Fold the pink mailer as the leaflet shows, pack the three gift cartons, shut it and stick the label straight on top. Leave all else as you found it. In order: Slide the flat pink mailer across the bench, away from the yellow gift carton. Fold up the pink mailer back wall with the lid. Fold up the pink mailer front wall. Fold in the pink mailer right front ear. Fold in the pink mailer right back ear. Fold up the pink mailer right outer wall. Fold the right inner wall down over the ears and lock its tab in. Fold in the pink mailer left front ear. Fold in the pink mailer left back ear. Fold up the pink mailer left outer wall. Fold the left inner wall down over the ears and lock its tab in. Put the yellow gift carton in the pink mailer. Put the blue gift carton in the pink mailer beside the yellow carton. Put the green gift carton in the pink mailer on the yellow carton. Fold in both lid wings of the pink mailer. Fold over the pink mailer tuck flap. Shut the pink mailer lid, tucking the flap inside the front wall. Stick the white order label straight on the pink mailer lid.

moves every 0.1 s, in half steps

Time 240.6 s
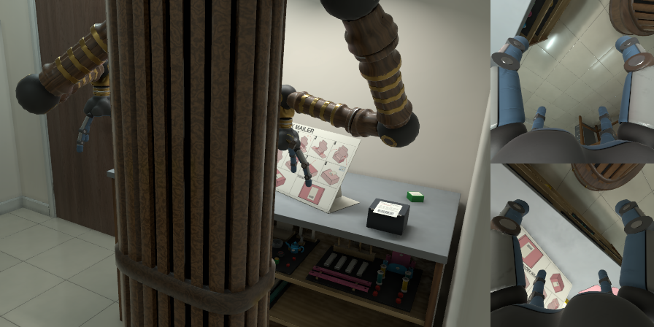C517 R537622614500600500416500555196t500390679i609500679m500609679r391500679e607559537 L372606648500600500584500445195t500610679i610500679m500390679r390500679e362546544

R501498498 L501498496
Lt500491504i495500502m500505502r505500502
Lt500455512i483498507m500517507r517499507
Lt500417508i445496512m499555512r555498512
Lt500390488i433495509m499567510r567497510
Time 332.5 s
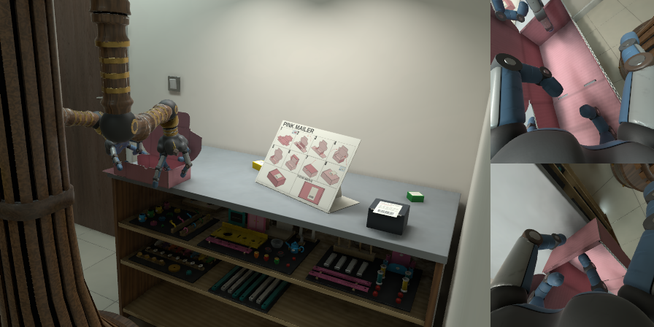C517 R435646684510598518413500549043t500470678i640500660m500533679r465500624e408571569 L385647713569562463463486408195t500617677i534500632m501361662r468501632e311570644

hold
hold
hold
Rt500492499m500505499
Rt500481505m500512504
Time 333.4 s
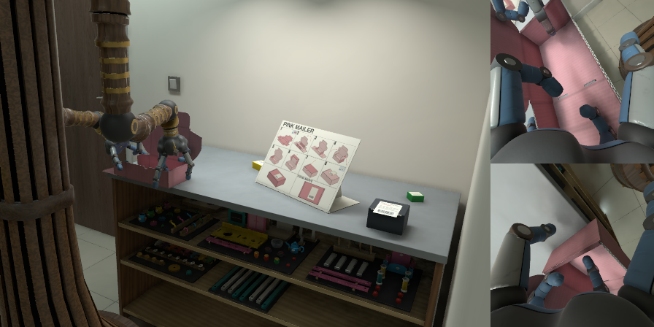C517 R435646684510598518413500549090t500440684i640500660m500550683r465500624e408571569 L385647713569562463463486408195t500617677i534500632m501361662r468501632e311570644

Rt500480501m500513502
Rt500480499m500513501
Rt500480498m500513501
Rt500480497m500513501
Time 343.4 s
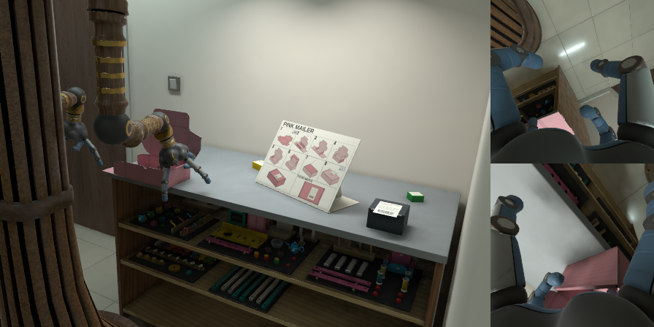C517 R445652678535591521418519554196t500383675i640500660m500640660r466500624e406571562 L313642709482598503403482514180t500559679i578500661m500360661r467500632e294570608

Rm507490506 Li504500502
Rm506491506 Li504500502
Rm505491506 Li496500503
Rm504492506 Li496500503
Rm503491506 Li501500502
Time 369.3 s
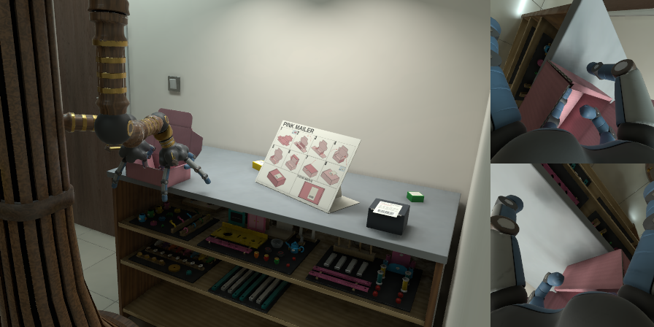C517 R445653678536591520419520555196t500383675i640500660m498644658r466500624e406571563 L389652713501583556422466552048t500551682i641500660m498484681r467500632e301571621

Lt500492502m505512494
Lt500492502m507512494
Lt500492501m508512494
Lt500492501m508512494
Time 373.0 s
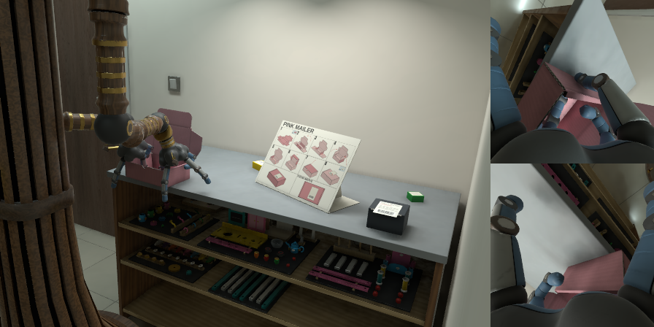C517 R445653678536591519419521555196t500383675i640500660m498646656r466500624e406571563 L387652714505585553420472552012t500520683i641500660m501488679r467500632e300571619

L506494490490502487500
L507494492493500488500
L509496491495500491500t500481491
L509496491t500479489
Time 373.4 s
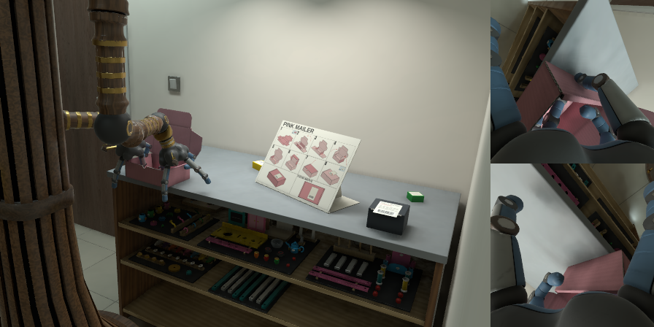C517 R445653678536591519419521555196t500383675i640500660m498646656r466500624e406571563 L387651714511586549418480553012t500520683i641500660m501488679r467500632e298571618

Lt500478488m499511494
Lt500477487
hold
Lt500477486
Lt500482491m499510494
Lt500481490m499512493
hold
Lt500479489
Lt500478488
Lt500478487
Lt500477487
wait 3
Lt500483492
hold
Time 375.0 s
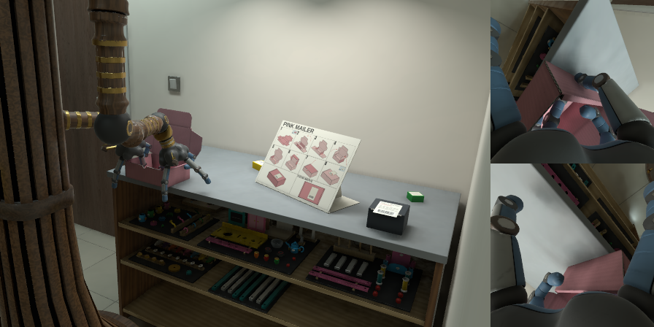C517 R445653678536591519419521555196t500383675i640500660m498646656r466500624e406571563 L387651714511587549418481553011t500520683i641500660m500489679r467500632e298571618

hold
Lt500481491
Lt500480490
Lt500478488
Lt500477487
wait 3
L505496493
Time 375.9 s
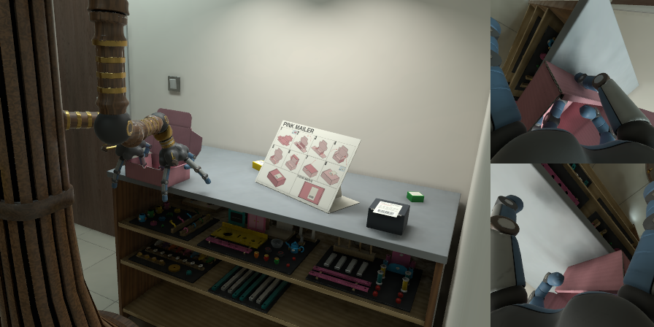C517 R445653678536591519419521555196t500383675i640500660m498646656r466500624e406571563 L387651714511587549418481553010t500520682i641500660m500490678r467500632e298571618

L503494496
L501494497t500483493
L499494498t500483492
L499492498t500483492
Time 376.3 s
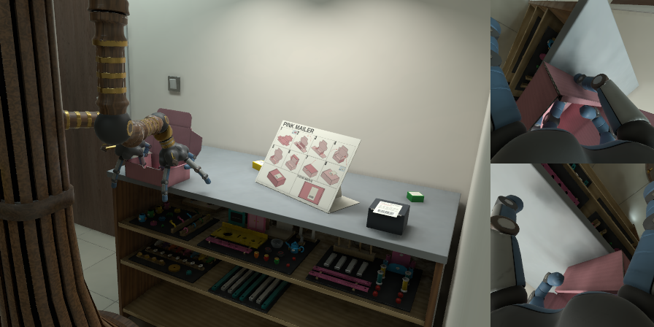C517 R445653678536591519419521555196t500383675i640500660m498646656r466500624e406571563 L386651715511587548418481554008t500517682i641500660m500490678r467500632e297571618

L497494499t500479489
Lt500478487
Lt500477486
hold
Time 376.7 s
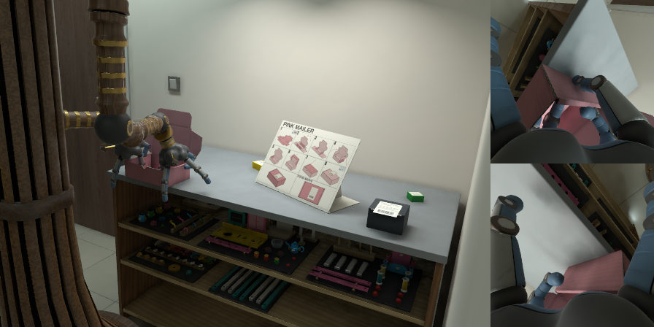C517 R445653678536591519419521555196t500383675i640500660m498647656r466500624e406571563 L385651715511587548418481554004t500513680i641500660m501490678r467500632e297571617

Lt500489494
Lt500483490
L504492495t500479486
L504490495t500478485
L504482495t500478485
L504472495t500478485
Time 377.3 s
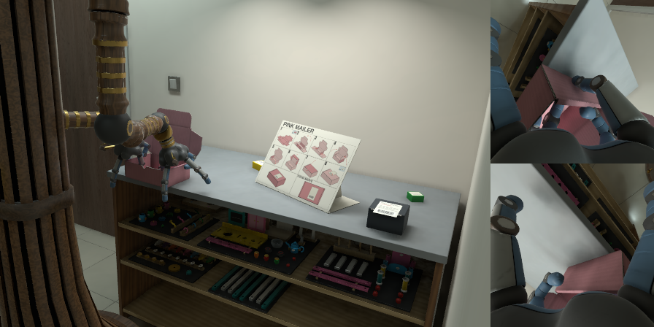C517 R445653678536591520419520555196t500383675i640500660m499647656r466500624e406571563 L385651715511587548418481554004t500513680i641500660m501489679r467500632e297571617

Rm507490508 L503470498494502490500
L503476501489502481500t500490495
L501480502485500477500t500484491m499511494
Rm507490508 L499488503481500478500t500482490m499509495
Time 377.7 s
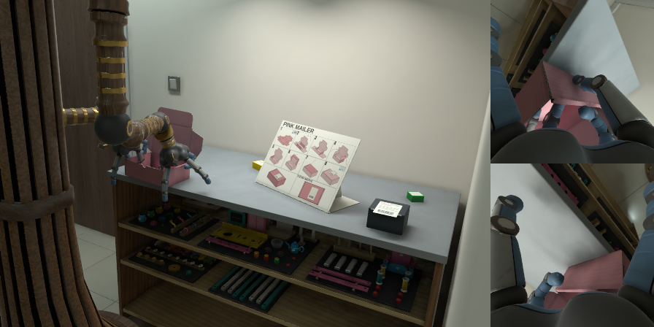C517 R445653678536591520419520555196t500383675i640500660m499647656r466500624e406571563 L385647715520589542417493555004t500514681i641500660m501490678r467499632e295571616

L501502502477502492500t500480488m499511494
Rm507490508 L505512502476506506500t500479487
L507522501477508513500t500478485m499512493
L509534500477506513500
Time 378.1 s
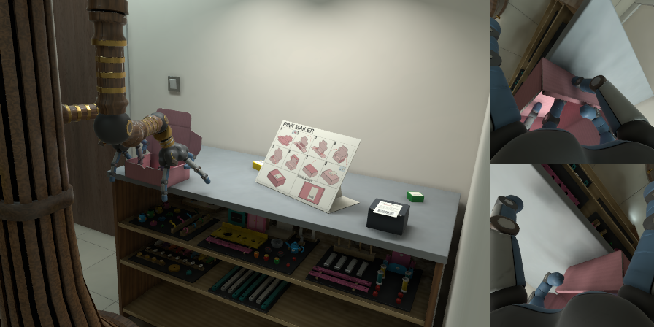C517 R445653678537591519419521555196t500383675i640500660m499647656r466500624e406571563 L384648716520594527418501557003t500511679i641500660m501488679r467500632e300571622

L508544498479504512500
L509548495484504509500t500494498
L510550492487504505500t500491497
Lt500490497
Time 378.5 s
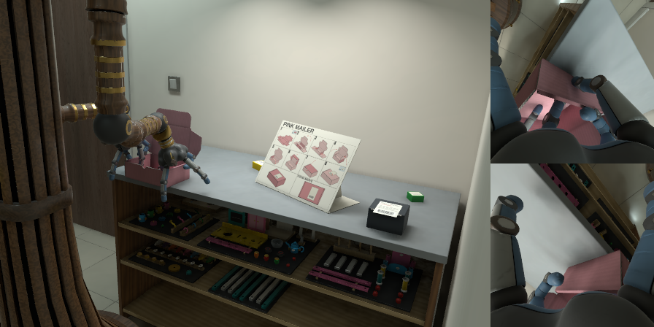C517 R445653678537591519420521556196t500383675i640500660m498647656r466500624e406571564 L385650716517596520419502559004t500512680i641500660m501489678r468502626e304571626

Lt500488496
Lt500484492
Lt500499497m500495501r498500500
Lt500506500
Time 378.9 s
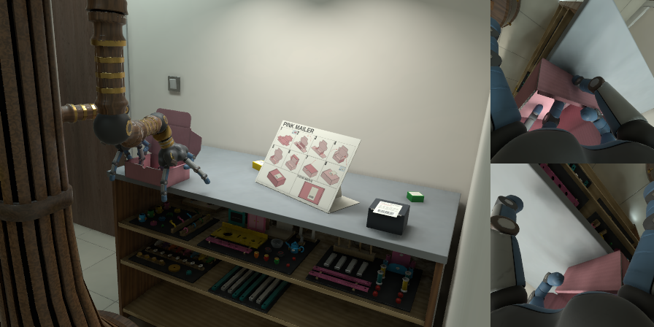C517 R445653678537591519420521556196t500383675i640500660m498647656r466500624e406571563 L385650716518596521419502559004t500513681i641500660m501489678r467502625e304571626

L503544494t500507500m500495501r499500501
Lt500507500m500495501
Lt500507500m500495500
Lt500508500m500495500
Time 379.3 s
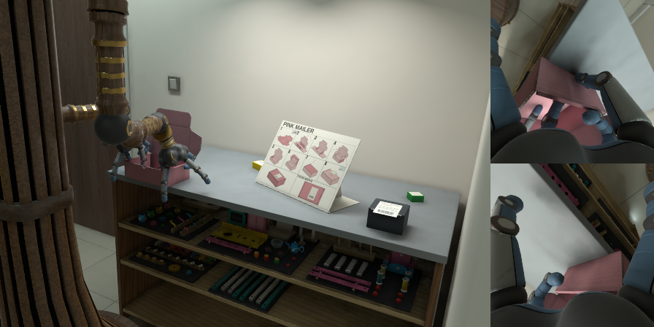C517 R445653678537591519419521555196t500383675i640500660m498647655r466500624e406571563 L386651717518596521419502559019t500522681i641500660m501483679r466504618e304571626

Rm507490508 Lt500508499m500495500
Lt500508500m500495500
Lm500495500
Lm500495500
